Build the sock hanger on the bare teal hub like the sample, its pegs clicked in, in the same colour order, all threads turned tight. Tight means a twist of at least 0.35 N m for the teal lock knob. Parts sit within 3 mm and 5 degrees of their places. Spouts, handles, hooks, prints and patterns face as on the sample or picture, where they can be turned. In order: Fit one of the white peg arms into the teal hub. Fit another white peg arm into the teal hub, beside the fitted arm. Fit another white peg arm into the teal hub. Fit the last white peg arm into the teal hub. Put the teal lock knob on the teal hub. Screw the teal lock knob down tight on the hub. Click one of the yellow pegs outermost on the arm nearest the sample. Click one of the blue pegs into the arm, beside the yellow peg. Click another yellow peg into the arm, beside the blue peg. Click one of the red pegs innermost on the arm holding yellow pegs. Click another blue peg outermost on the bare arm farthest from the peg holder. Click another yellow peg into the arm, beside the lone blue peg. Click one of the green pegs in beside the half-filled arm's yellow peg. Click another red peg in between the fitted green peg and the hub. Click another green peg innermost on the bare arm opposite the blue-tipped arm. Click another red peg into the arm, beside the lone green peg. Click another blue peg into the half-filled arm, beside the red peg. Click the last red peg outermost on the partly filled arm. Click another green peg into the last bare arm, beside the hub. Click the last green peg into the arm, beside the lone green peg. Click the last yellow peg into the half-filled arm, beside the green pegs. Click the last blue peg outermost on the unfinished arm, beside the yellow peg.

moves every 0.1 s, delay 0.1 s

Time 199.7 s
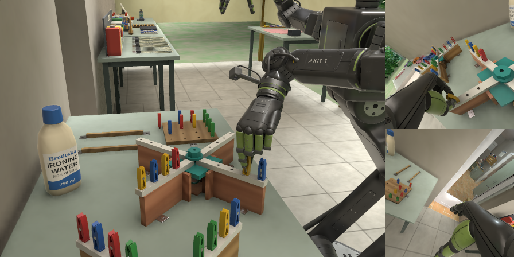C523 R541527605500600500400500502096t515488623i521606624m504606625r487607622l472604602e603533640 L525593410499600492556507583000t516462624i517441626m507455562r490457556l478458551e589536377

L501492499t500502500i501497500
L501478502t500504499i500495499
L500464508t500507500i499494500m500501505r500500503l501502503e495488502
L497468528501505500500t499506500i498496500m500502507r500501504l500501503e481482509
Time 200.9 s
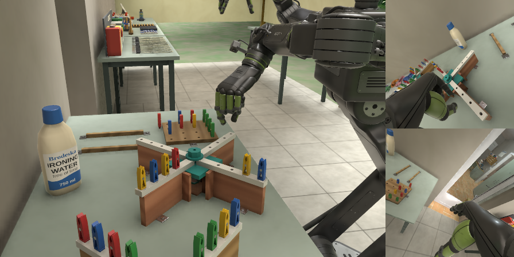C523 R541527605500600500400500502096t515488623i521606624m504606625r487607622l472604602e603533640 L518586460498600496585503553010t515471624i515435626m507457573r490459565l478460558e554528403

L492512560502517499500r500501501e471504540
L492513560502517500500e474507542
L492513558502516500500e478508541
L492513554502513500500
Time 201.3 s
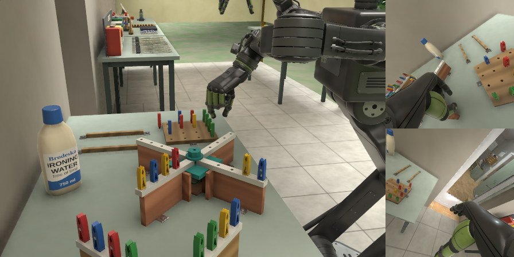C523 R541527605500600500400500502096t515488623i521606624m504606625r487607622l472604602e603533640 L514593487500600498595501530010t515471624i515435626m507456574r490460566l479460559e542530422

L494515546501509500500
L496518530
L498519514501501500500
L500512504
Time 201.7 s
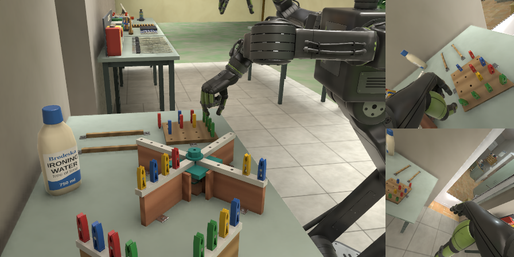C523 R541527605500600500400500502096t515488623i521606624m504606625r487607622l472604602e603533639 L512600505500600499598500519010t515471624i515435626m507456574r490460566l479460559e537536434

hold
hold
hold
hold
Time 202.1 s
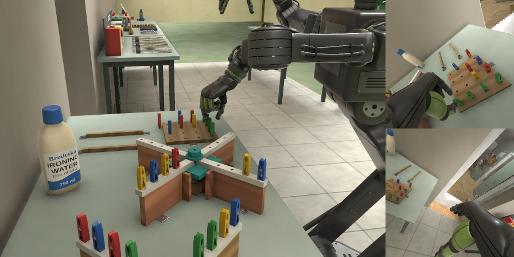C523 R541527605500600500400500502096t515488623i521606624m504606625r487607622l472604602e603533639 L512602505500600500598500519010t515471624i515435626m507456574r490460566l479460559e537537435

hold
L500499498
hold
L501499498
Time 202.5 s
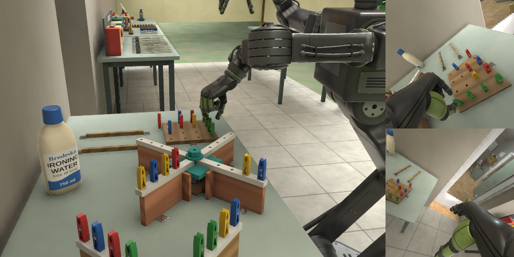C523 R541527605500600500400500502096t515488623i521606624m504606625r487607622l472604602e603533639 L512602505500600500598500519010t515471624i515435626m507456574r490460566l479460559e537537434

hold
hold
hold
L501509499
L501519499i500501499e498509504
